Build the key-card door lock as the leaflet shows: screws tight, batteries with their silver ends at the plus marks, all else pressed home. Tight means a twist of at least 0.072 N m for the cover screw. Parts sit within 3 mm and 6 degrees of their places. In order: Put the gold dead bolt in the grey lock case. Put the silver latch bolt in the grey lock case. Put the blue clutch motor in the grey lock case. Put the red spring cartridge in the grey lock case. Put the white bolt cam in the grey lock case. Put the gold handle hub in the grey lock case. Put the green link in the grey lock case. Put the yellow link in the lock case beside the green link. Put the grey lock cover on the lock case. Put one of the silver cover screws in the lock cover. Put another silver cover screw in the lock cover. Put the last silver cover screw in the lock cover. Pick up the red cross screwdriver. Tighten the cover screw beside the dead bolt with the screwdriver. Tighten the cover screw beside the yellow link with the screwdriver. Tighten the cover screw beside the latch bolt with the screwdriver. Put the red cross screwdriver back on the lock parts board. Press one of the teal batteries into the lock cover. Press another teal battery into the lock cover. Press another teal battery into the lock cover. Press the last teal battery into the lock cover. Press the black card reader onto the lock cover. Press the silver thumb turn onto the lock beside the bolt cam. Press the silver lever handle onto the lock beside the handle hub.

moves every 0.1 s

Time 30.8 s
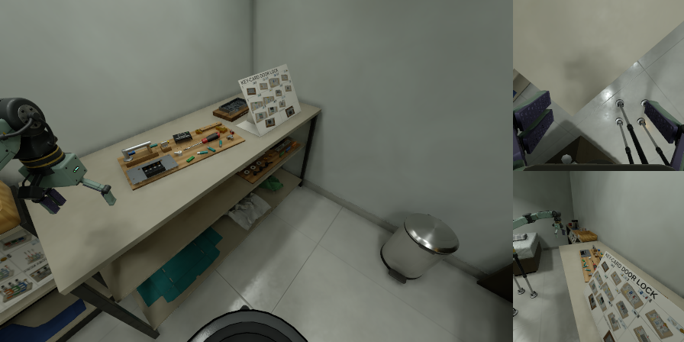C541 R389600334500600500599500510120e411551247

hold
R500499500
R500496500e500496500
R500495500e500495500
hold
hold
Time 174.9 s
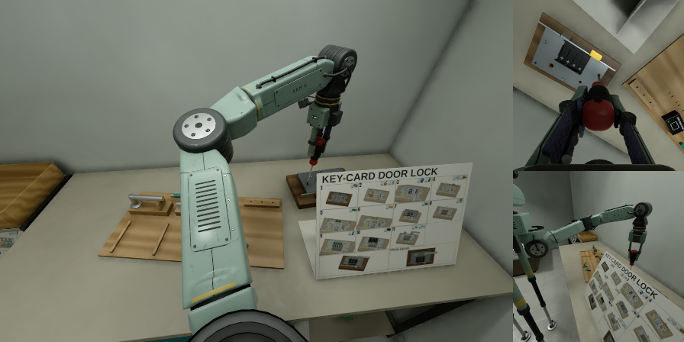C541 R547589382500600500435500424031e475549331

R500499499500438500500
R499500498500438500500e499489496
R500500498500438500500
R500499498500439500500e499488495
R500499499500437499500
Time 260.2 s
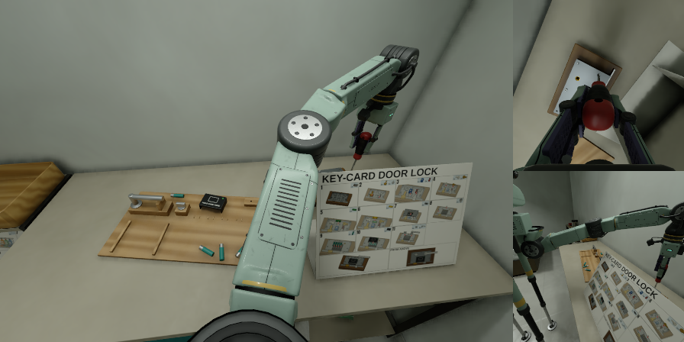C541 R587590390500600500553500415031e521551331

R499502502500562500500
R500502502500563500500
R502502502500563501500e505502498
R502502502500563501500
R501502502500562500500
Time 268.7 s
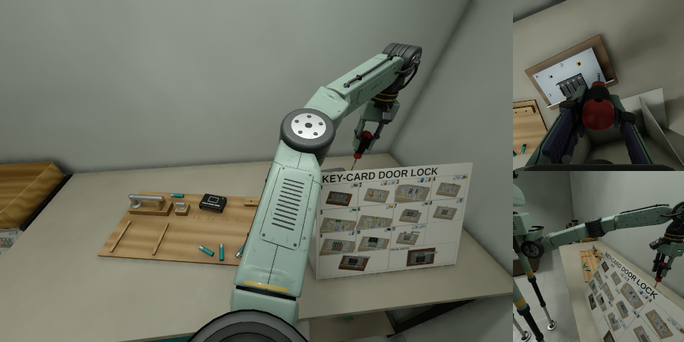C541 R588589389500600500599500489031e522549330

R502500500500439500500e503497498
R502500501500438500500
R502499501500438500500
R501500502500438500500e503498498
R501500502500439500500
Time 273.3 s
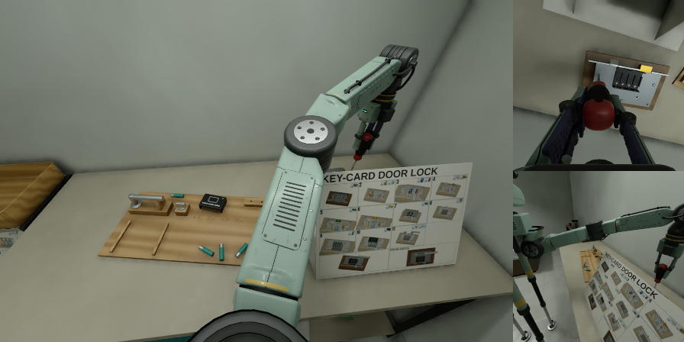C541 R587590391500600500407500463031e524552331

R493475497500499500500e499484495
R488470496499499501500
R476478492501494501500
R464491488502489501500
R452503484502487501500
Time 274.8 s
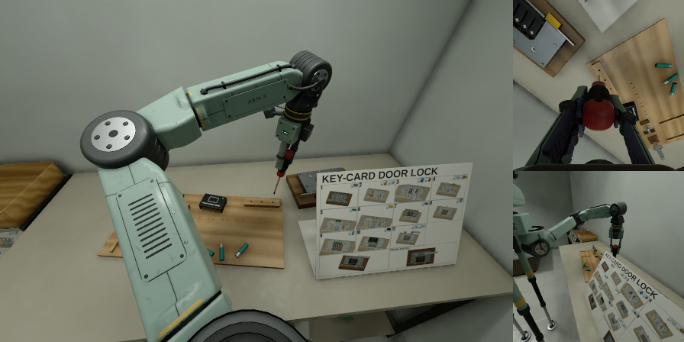C541 R516588365487599509446501416031e447544315

R440509478501485504500e459501464
R440509478501485504500e461502461
R441509479500485504500e464503460
R440509479500485504500e467503458
R439509477501485504500e470503455
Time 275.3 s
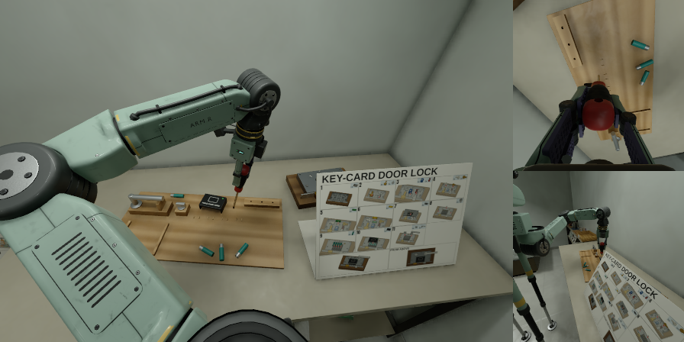C541 R484594353479598506471500404031e427545294

R443508479501486503500e475504457
R448508481500487503500e480505462
R459512485500489503500e486506471
R470516488500492503500e490507479
R483517493500496502500e494507489
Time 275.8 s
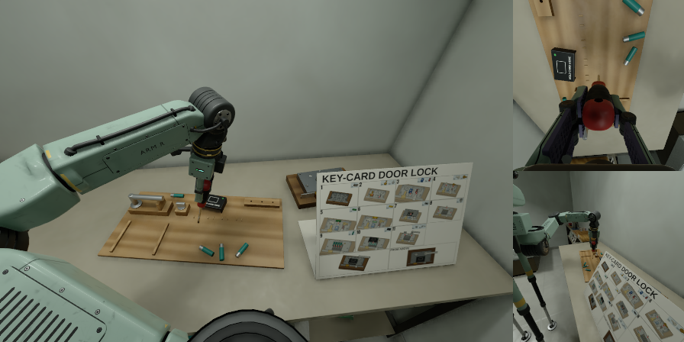C541 R460599344473596502491500400031e417548276

R492514497500498501506
R498509500
R501503500
R505502500500500499500
R509503499500500498500
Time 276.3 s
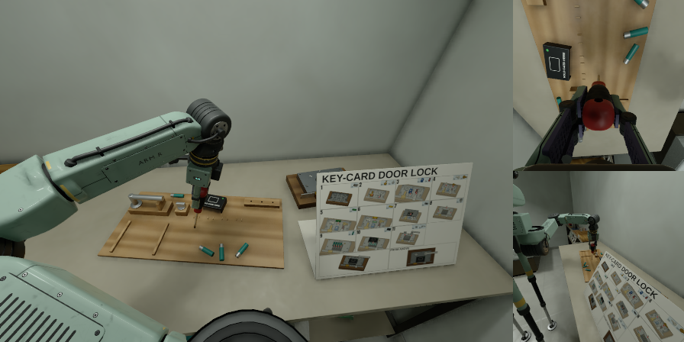C541 R459604344472596502493500400031e416550275

R515507500499500497500
R519511500499500495500
R524516498500500494500
R528521497500500494500e500511510
R527525497500500493500e501514511
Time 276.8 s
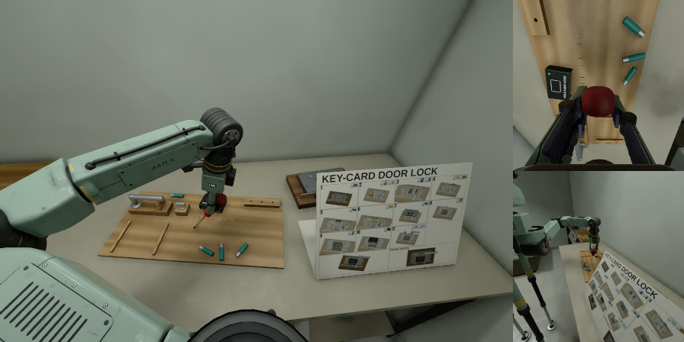C541 R470610343479598501493500400031e417554280

R525527499499500492500e500519511
R524530498500501492500e499523509
R521532498500500492500e499524507
R518532498500500493500e498523504
R513532499500500493500e498522501
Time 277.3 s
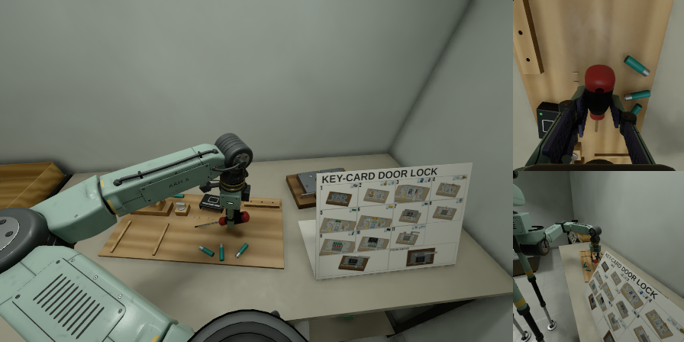C541 R482626342492600500493500400031e416565285

R508528499500500494500
R505523499500500495500
R503517500500500496500
R503512500
R501506500500500498500
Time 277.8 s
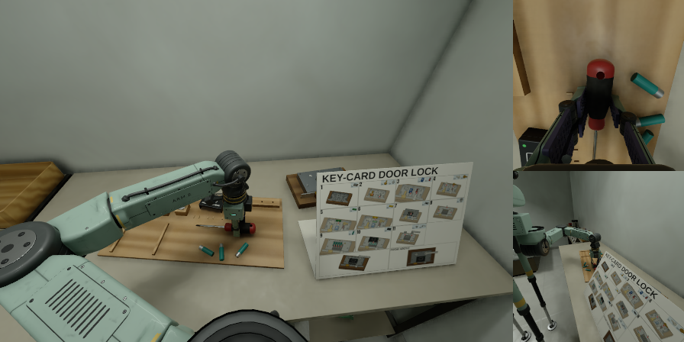C541 R484637342499600500493500400031e415573285

R500502500
hold
hold
R500501500500500500513
hold
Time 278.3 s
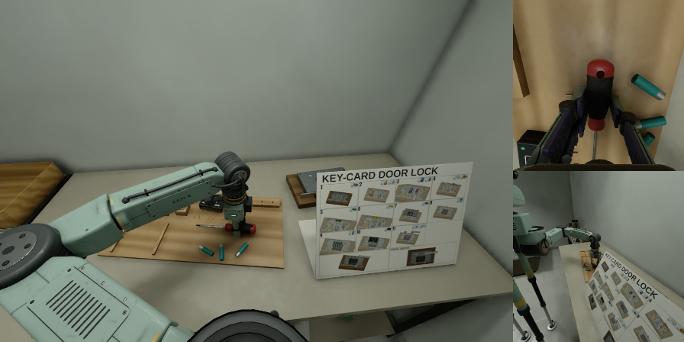C541 R485637342500600500493500400032e415573284

hold
hold
hold
hold
R499497500
R500492500
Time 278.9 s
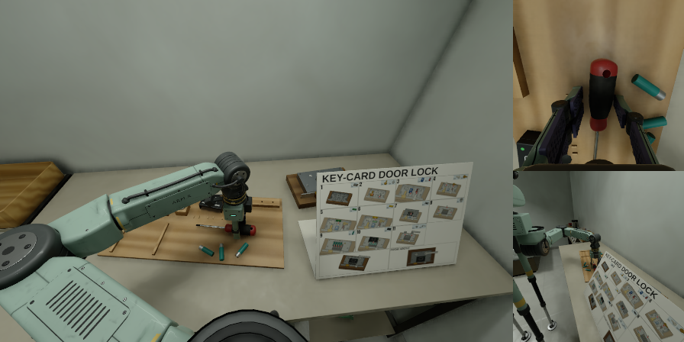C541 R485637342500600500493500400044e415573284

R499482500
R498470499
R490469493499504500500
R478480483499512500500e490491472
R466491474500519500481e485497454
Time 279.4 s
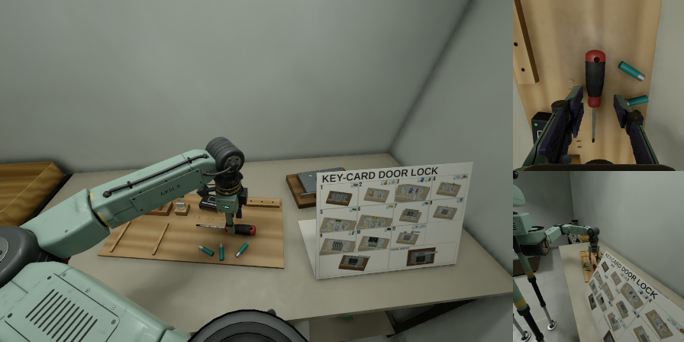C541 R480625338500600500485500401044e413568278

R459499468500523500500
R461506469499522500500
R468510475499518500500
R478512483499512500500
R490512492
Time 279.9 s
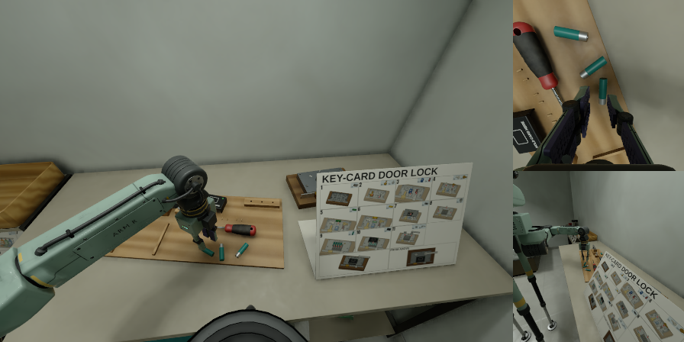C541 R463628325500600500453500412025e407574253

R497510497
R499505500500500501500
R500501500
hold
hold
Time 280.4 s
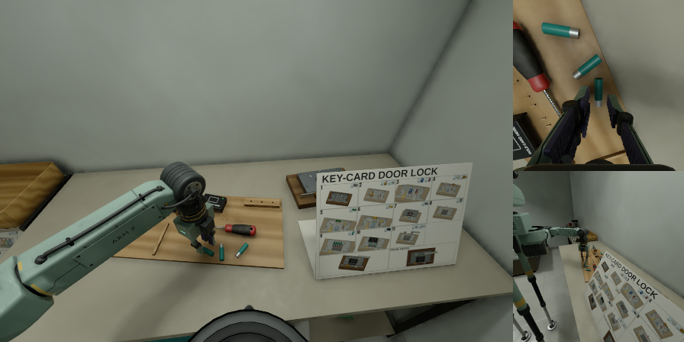C541 R462631324500600500452500412025e407575252

R500503500
R500507500
R501512500e499504499
R501515500e499504499
R501513500
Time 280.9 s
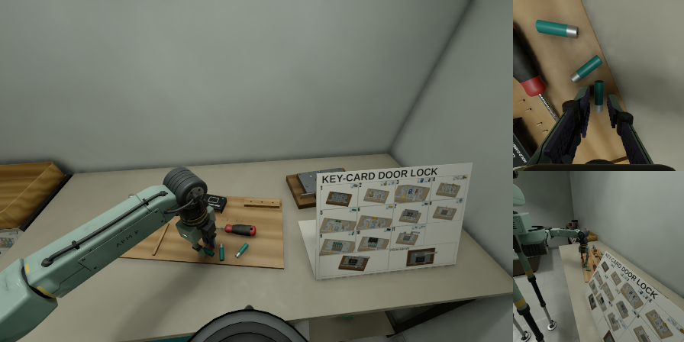C541 R462635324500600500453499412025e407577252

R500509500
R500504500
R500502500500500500482
hold
hold
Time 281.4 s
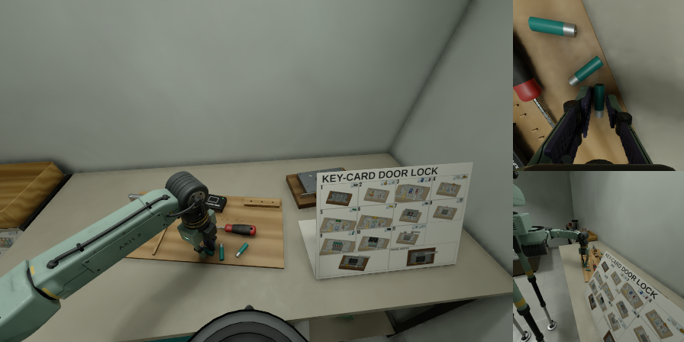C541 R462638324500600500453499412020e407578252

hold
hold
hold
hold
hold
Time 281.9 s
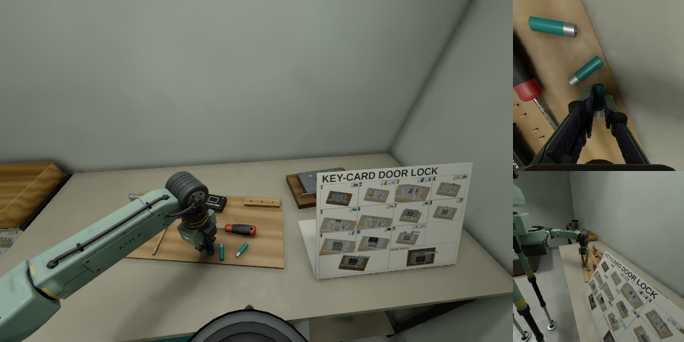C541 R462638324500600500453499412014e407578252

R500499500
R500494500
R501486500
R507476504
R515469509500501500500
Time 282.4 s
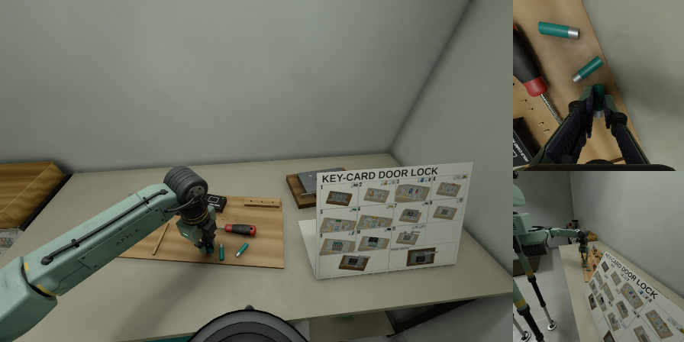C541 R463632325500600500453500412013e407575254

R528473517500507500500e505482537
R541483525500513499500e510486553
R549490530500515499500e516491563
R553492532500514500500e522494567
R552493532500513500500e527493563
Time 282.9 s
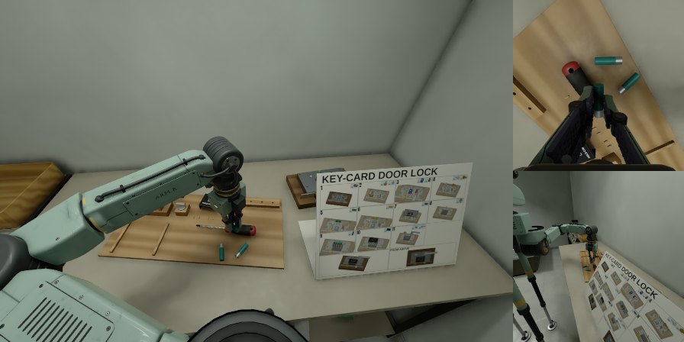C541 R484623337499600499436499423013e414569282

R553494532501514499500e532493559
R554494532501514499500
R554493532501514499500
R553493533501514500500e543496549
R552493532501513500500e546494544
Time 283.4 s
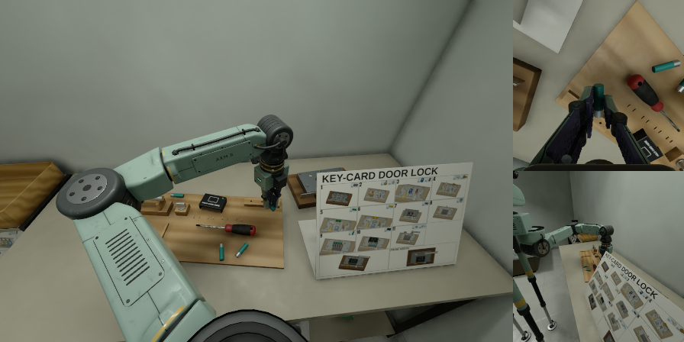C541 R512619354499600499419499442013e434566311

R553493532501513500500e548496540
R554494533501514499500e551496536
R553494533501514499500e551497531
R553493534501514499500e555496528
R551493532501513500500e555497523
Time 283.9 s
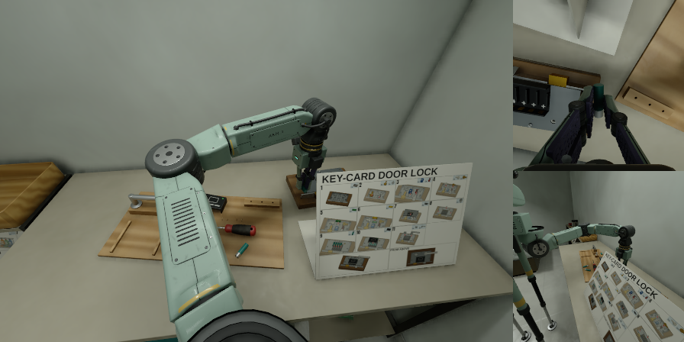C541 R541615371500600499407499464013e462564330

R548495530502513499500e552499518
R542500527502511499500e545503513
R532507522501509500500e536503508
R518512513501505500500e521506505
R506513506e506507502
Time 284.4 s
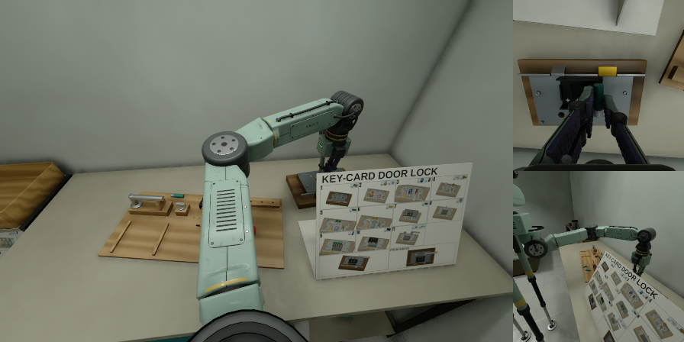C541 R561617383499600499402499481013e484565336

R500509502
R499504501
hold
hold
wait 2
R500503500499500500500
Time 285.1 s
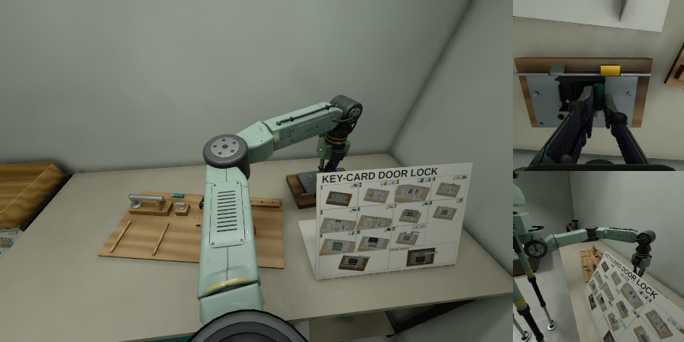C541 R561619383500600500402500481013e484566337

R500506500
R500509500499501500500
R500510500
R500510500
R500508500
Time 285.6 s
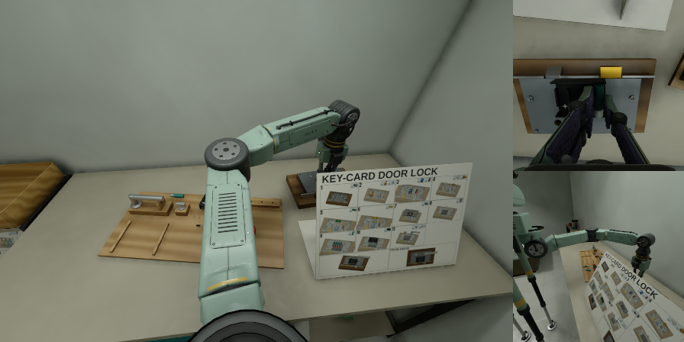C541 R561623383500600499402500482013e484569337

R500504500
hold
hold
R500502500500500500510
R500502500500500500506
hold
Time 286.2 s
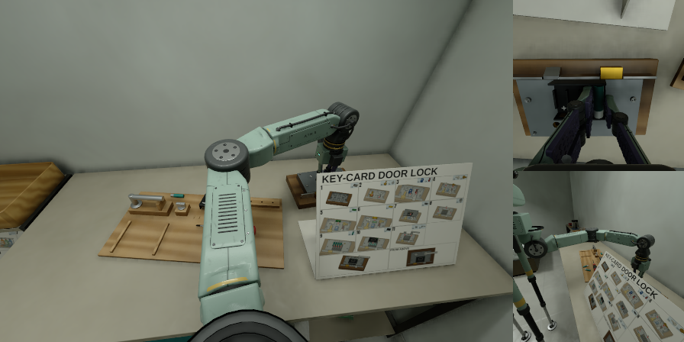C541 R561625383500600499402500482018e484569337

hold
R500498500
R500495500
R500493500
R500493500501499500500
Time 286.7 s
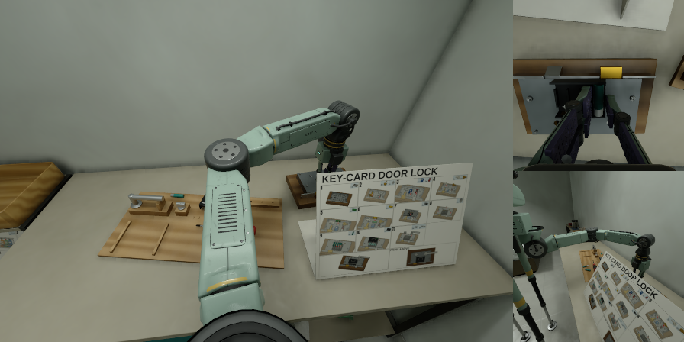C541 R561623383500600499402500482020e484569337

R500495500
hold
R500499501
R500500501500500500481
R500500500
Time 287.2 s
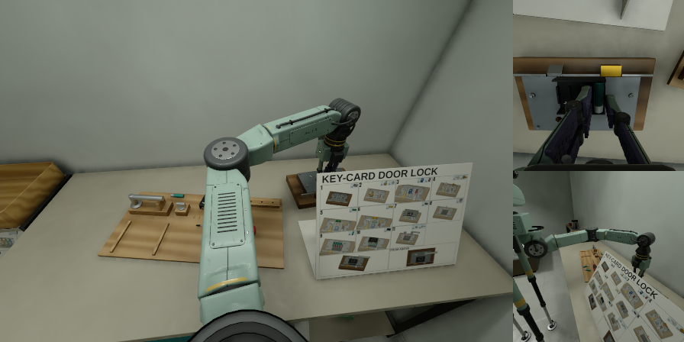C541 R561621384500600500402500481020e484568337

hold
hold
hold
hold
hold
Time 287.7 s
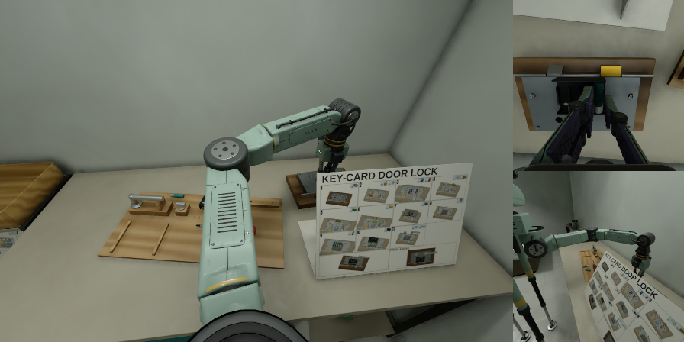C541 R561622384500600500402500481010e484568337

hold
hold
hold
hold
R500503500
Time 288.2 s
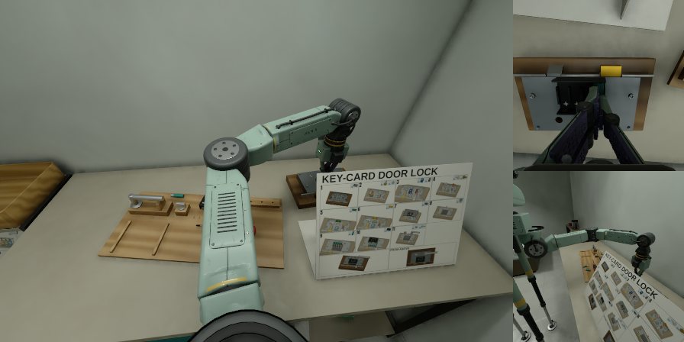C541 R561622384500600500402500481000e484568337

R500507500
R500509500
R499510500
hold
R500506500
hold
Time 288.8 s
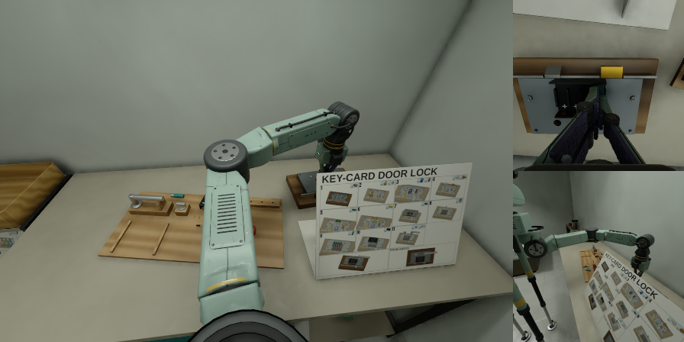C541 R561624384500600500402500481000e484570337

hold
R499499500
R498491500
R494477497e495486498
R486467493e486480495
R469476485e467487491
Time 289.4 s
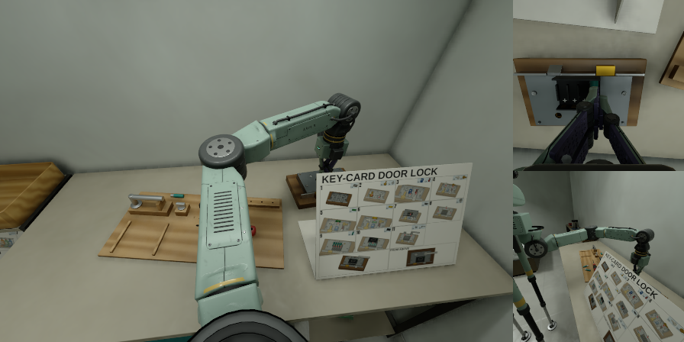C541 R558616382500600500402500481000e481565336

R453492478500501500528e450496486
R443503474e439504480
R442506472499501500500e441505476
R443508470e444506472
R444509469499501501500e446508468
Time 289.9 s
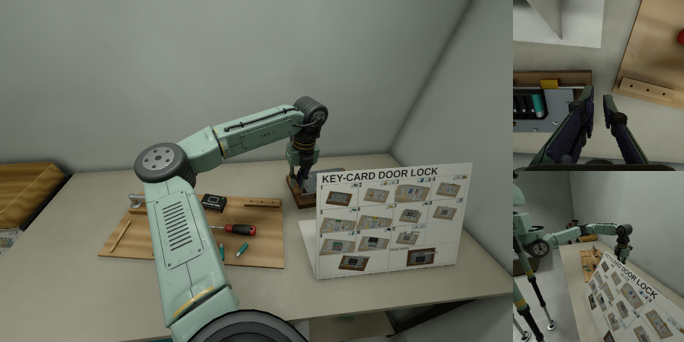C541 R530615369500600501402500482018e451565325

R445509467e450508465
R445509464499502500500e449508458
R447509462e454508455
R449509460e458510452
R450509458499501501500e460509447
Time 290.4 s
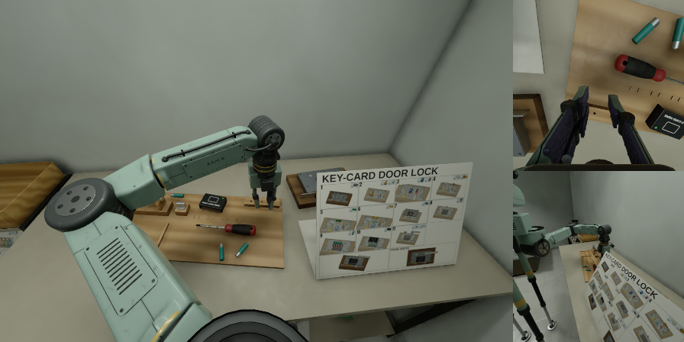C541 R503619350500600501401501484028e426569302

R451509456e463511442
R452509455498501500500e468511438
R454509456498501500500e472512434
R461512462499501500500e480513440
R469516470
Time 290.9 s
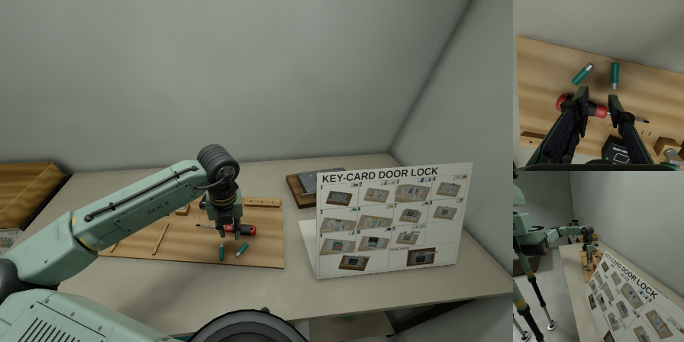C541 R479624328501600501401501486028e410576270

R481518482499501501500
R492516492
R499510498
hold
hold
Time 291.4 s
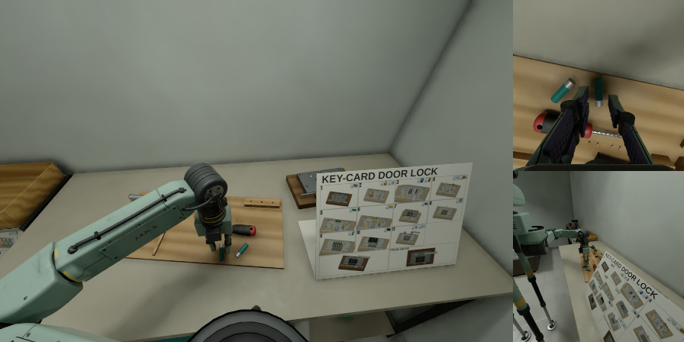C541 R474631323500600500401500487028e408580261

hold
R499503500
R499507499500499500500
R499512499
R500514500
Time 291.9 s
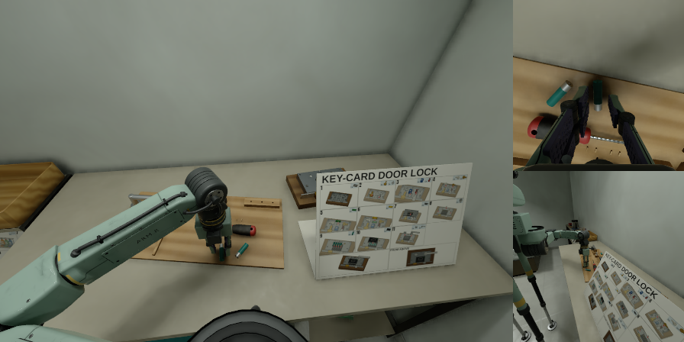C541 R473635323500600500401500486028e408582261

R500513500
R500509500
R500505500
R500502500500500500478
R500500500
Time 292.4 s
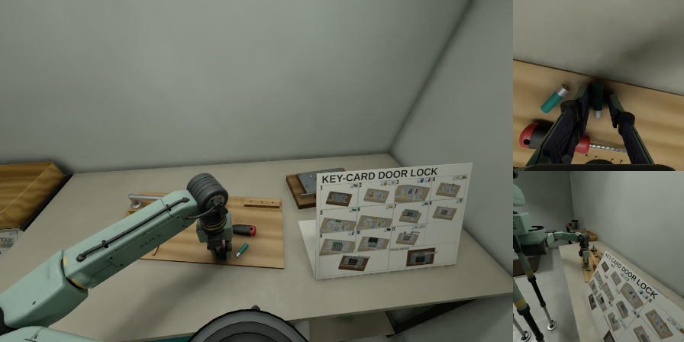C541 R473638323500600500401500486027e408584260

hold
hold
hold
hold
hold
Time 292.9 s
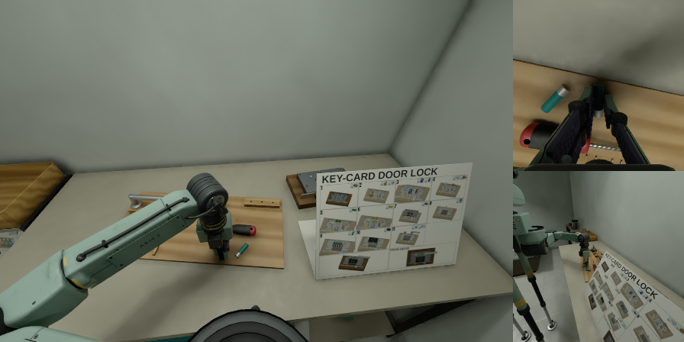C541 R473638323500600500401500486014e408584260

hold
R500499500
R500494500
R501487501
R505477506e501485511
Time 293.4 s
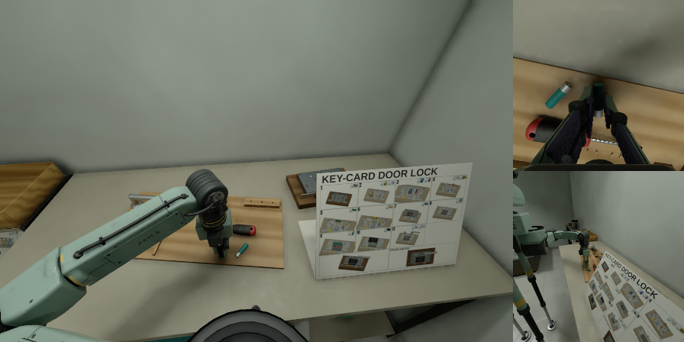C541 R474634323500600500401500486013e408583261

R511470513e503479523
R521474526500499502500
R531483539499499503500
R537489546499499504500
R539492548500499503500e533483566
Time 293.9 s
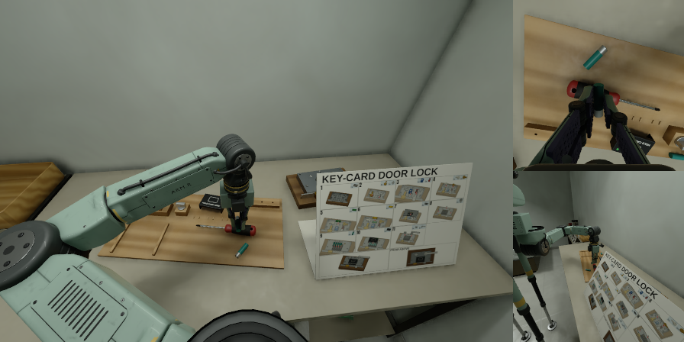C541 R488623341495600498401495484013e416573286

R540493547501499503500
R541493545501500503500
R544494543501500504500
R547494541500499504500e548489548
R549493537500499503500e551490543
